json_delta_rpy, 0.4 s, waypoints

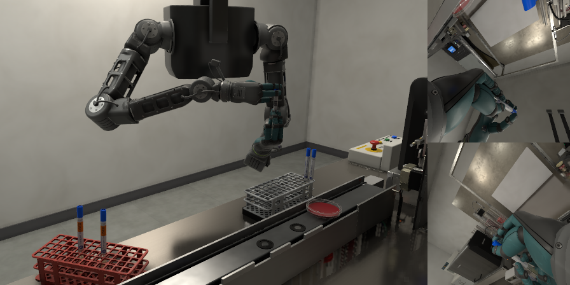R 435 77 1237, -15 99 -5, 99 15 0, 7, tips 15 35 124, 24 56 126, 7 57 125, -10 42 56. L 432 80 1159, 7 -2 100, -99 9 7, 2, tips 15 -34 124, 23 -51 125, 5 -51 124, -10 -43 56. Base. Camera 1466 -450 1398, -91 29 -28, 30 95 1

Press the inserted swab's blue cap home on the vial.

{"right": {"position": {"x": -1.0, "y": -0.2, "z": -2.0}, "grip": 0.12, "thumb": {"thumb_x": 0.1, "thumb_y": -3.3, "thumb_z": 0.0}, "index": {"index_x": 0.3, "index_y": 3.5, "index_z": 0.1}, "middle": {"middle_x": 0.2, "middle_y": 3.4, "middle_z": 0.4}, "ring": {"ring_x": 0.0, "ring_y": -0.2, "ring_z": 0.7}}, "left": {"position": {"x": 0.4, "y": -0.3, "z": -1.1}, "rotation": {"roll": 0.2, "pitch": -0.2, "yaw": -0.1}, "grip": 0.00, "thumb": {"thumb_x": 1.6, "thumb_y": -13.3, "thumb_z": -4.2}, "index": {"index_x": -1.7, "index_y": 6.1, "index_z": -2.4}, "middle": {"middle_x": -0.1, "middle_y": 5.2, "middle_z": -2.7}, "ring": {"ring_x": 0.0, "ring_y": 0.8, "ring_z": 0.5}}, "base": {"forward": -0.4, "left": -0.2, "turn_left": 0.0}}
